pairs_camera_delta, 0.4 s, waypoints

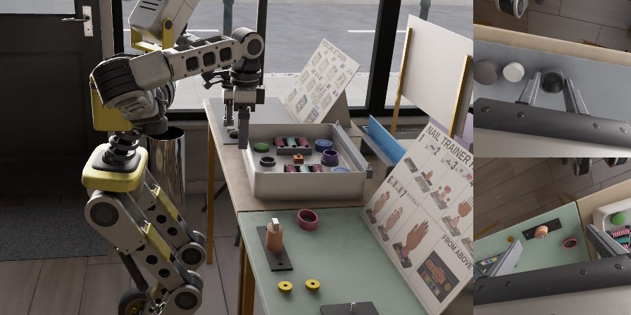R 14 -55 1264, -4 91 41, 0 -42 91, 110. L -30 -145 2012, -3 91 42, -9 -42 90, 39. Base. Camera 740, 4 -91 -42

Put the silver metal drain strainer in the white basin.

L: position x=+9 y=-37 z=-39 rotation rx=-0.1 ry=+0.0 rz=+0.0 grip=-9 | base forward=+0 left=+0 turn_left=+0.0
